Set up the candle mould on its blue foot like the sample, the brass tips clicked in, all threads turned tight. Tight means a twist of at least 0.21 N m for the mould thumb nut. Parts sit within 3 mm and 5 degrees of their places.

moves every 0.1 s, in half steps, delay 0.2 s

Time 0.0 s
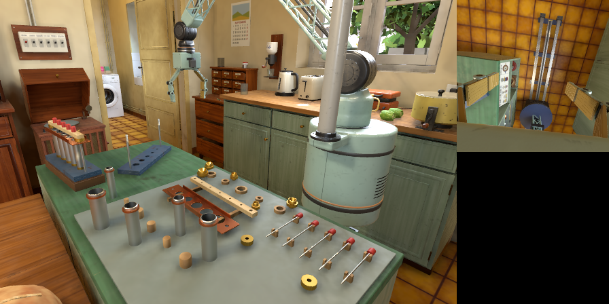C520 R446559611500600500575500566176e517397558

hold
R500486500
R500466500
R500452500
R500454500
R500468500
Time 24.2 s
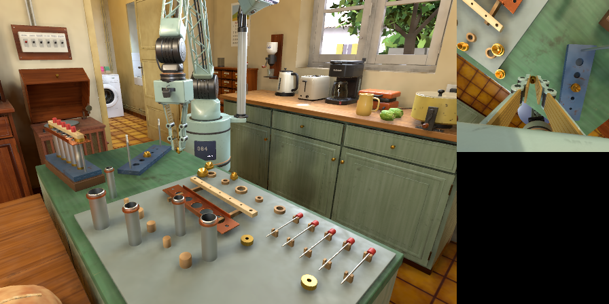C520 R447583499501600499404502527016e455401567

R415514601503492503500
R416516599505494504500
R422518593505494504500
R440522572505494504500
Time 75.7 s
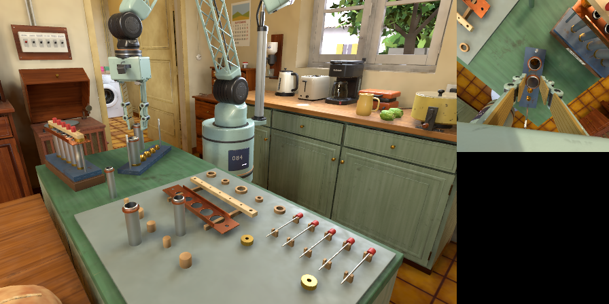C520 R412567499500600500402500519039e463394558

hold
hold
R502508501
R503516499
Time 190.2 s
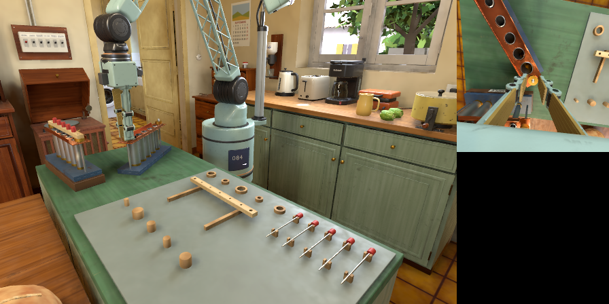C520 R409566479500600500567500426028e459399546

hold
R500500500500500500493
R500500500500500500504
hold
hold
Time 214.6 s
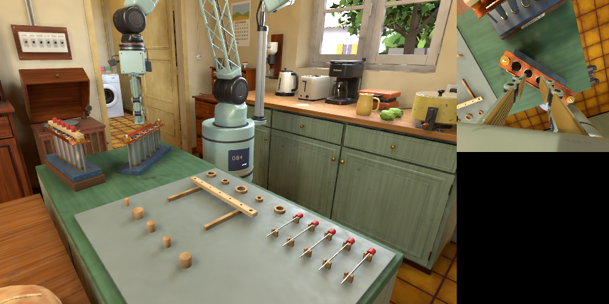C520 R414559508500600499461501592040e470390570

R509502547502436501500
R510502550504434502500
R510502550504434502500
R510502550502436501500
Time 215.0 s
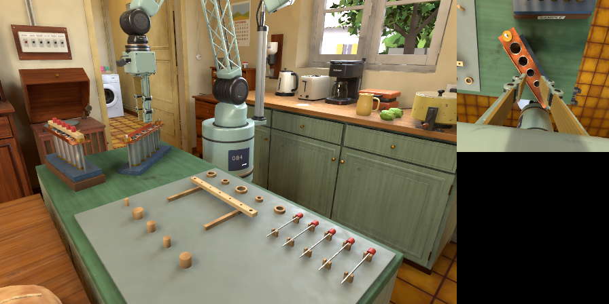C520 R416559517500600499427501568040e473388576

R510502550502436501500
R511502548503434499500
R509502547504434500500
R508502549502436501500
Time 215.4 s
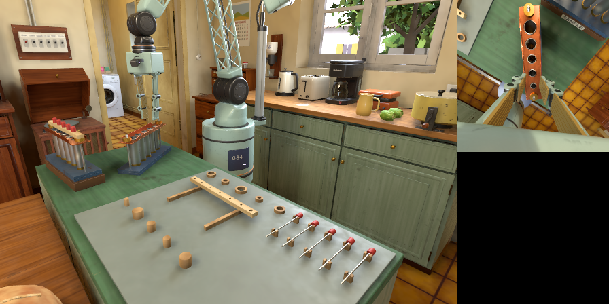C520 R418559527500600499404500526040e476386582

R510502550502438501500
R509502547502440501500
R507508535504452502500
R507512525504466502500
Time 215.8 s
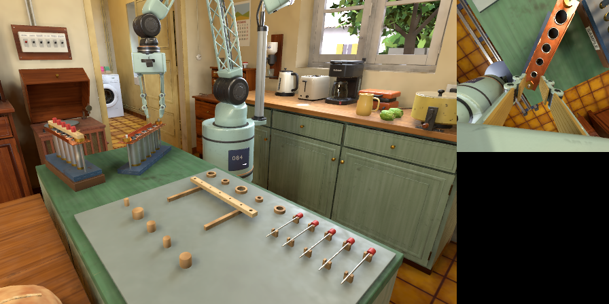C520 R420560538500600498402500479040e480385587

R502510512503482499500
R500502504503494499500
hold
hold
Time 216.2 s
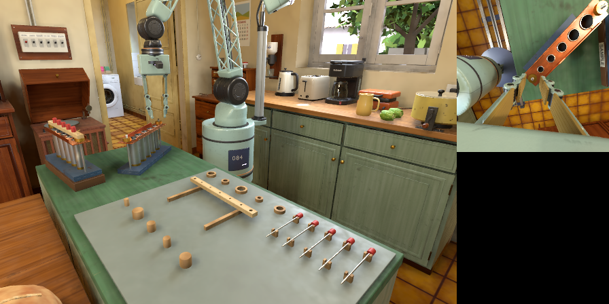C520 R421562542500600499409500459040e480385588

R502512501
R504524500
R503528499
R500522500
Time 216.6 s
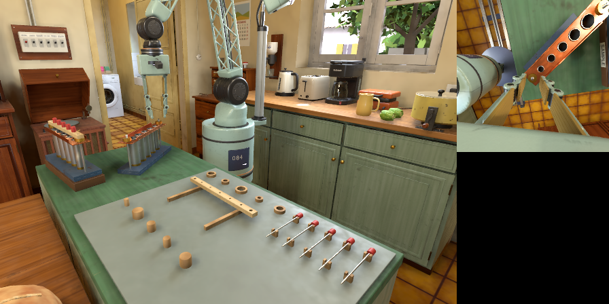C520 R421563542500600500409500459040e478385586

R500512500
hold
hold
R500500500500500500479
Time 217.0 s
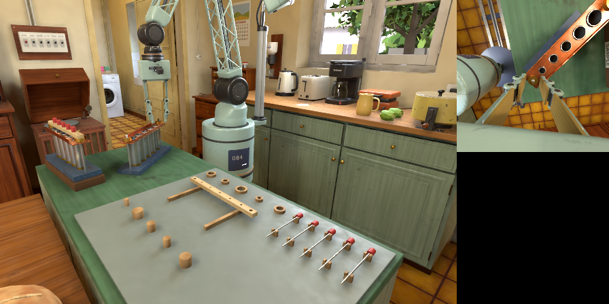C520 R422567542500600500409500459040e475386584

hold
hold
hold
hold
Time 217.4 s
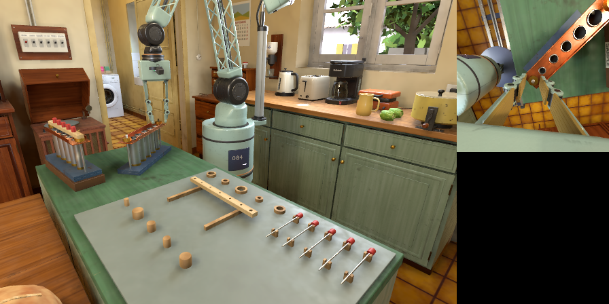C520 R421567542500600500409500459030e475386584

hold
hold
hold
R502500501500534500500
R502500501500568500500
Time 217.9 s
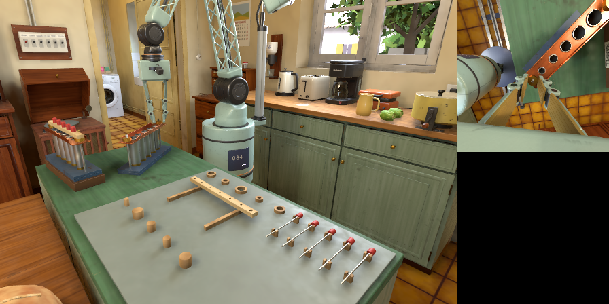C520 R421567542500600500409500459028e475386584

R502500501500582500500
R502500501500584500500
R502500501500584500500
R504500502500584500500
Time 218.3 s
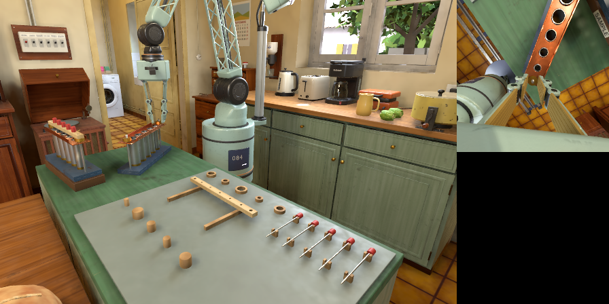C520 R421567542500600500402500519028e475386584

R504500502500584500500
R504500502500584500500
R504500502500582500500
R504500500501584498500
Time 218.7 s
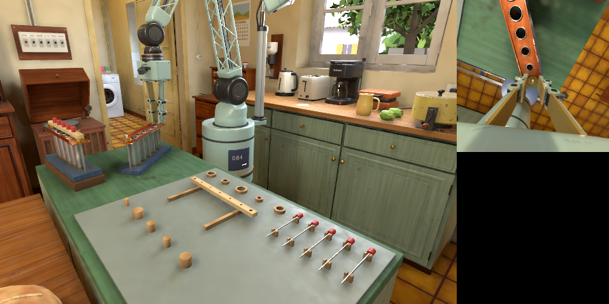C520 R421567542499600500430500572028e475386584

R504500500501584498500
R504500500501584498500
R504500500500584500500
R503500499498584499500
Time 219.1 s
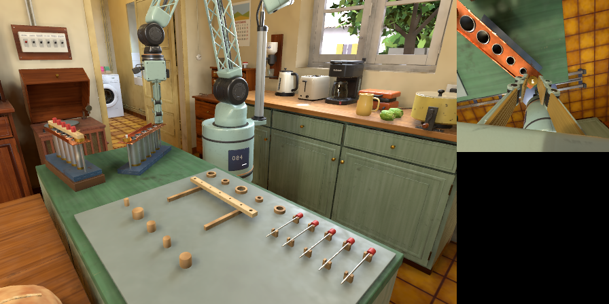C520 R421567542500600500476500597029e475386584

R501500498498586499500
R501500498498584499500
R501500498500584500500
R500500500500582500500
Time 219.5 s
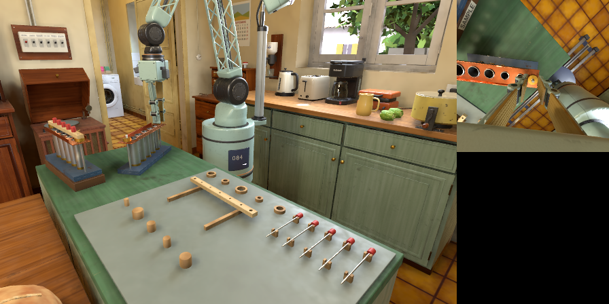C520 R422567542500600500536500593028e475386584

R500500500500558500500
R500500500498526499500
hold
hold
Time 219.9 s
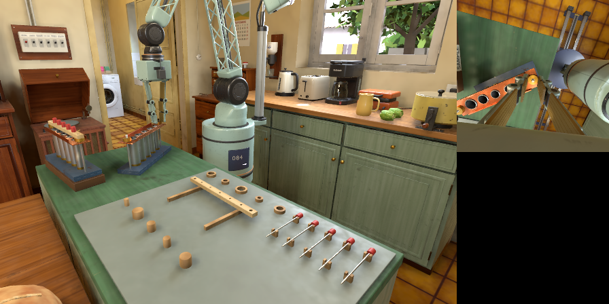C520 R422567542500600500569500572028e475386584

R500500500502528501500
R500500500502554501500
R500500500500566500500
R502500501500562500500
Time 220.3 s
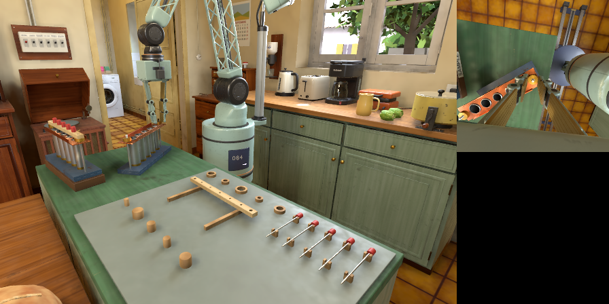C520 R421567542500600500585500553029e475386584

R501500503500538500500
R501500503500514500500
hold
hold
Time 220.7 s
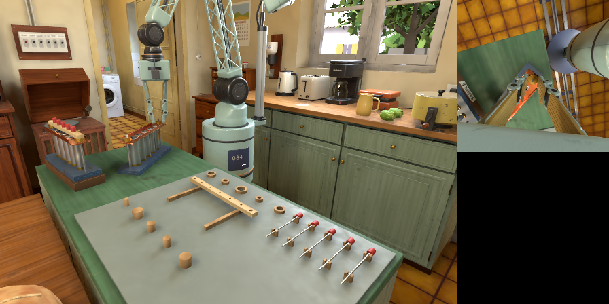C520 R421567542500600500595500533028e475386584

R502500501500502500510
R502500501500502500509
hold
hold
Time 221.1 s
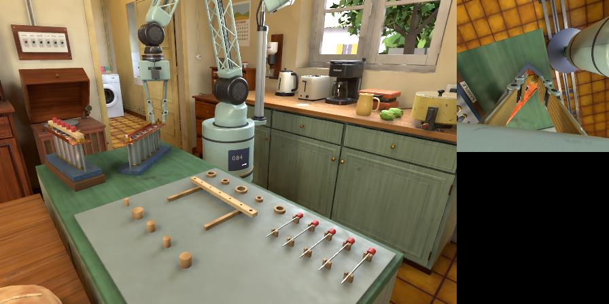C520 R422567542500600499595500532038e475386584

hold
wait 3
R500474500
R504452495500500500503
R522456468500496500500
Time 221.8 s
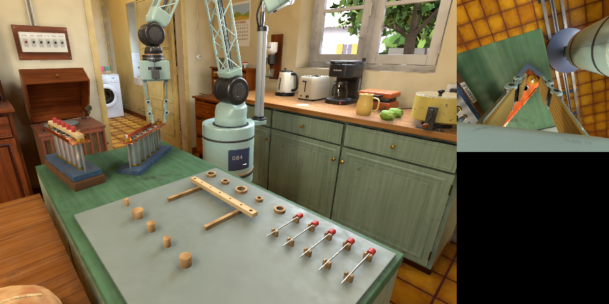C520 R422567542500600500595500531037e477386585

R541482432503492499500
R554504412503490499500
R560514408498490499500
R559522403497490497500
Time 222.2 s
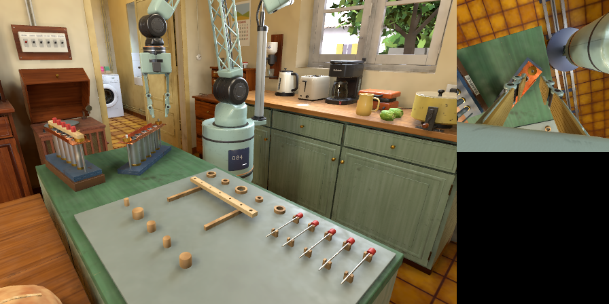C520 R427560533499600501594500535040e482385584

R561524404495490496500
R562526402495490496500
R564524403495490496500
R563526400495490496500
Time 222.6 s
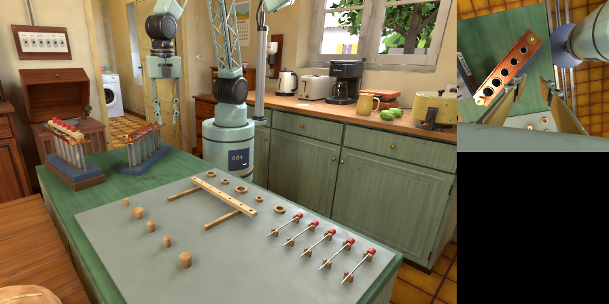C520 R440564513498600502591501541040e481387571

R563526400494490493500
R562524402494490493500
R562524402495490496500
R565524401495490496500
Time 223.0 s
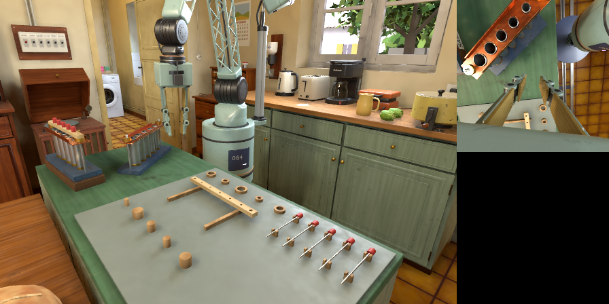C520 R454570490498600502588500548040e482392555

R563526400495490496500
R562526402495490496500
R562526402495490496500
R563524400495488496500
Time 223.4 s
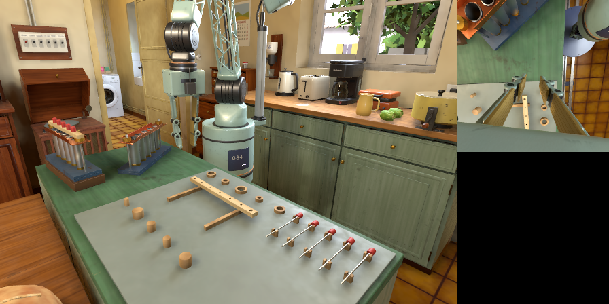C520 R465574472498600502585500553040e486397539

R563524400495488496500
R563526400494490498500
R562526402494490498500
R564526403495490496500
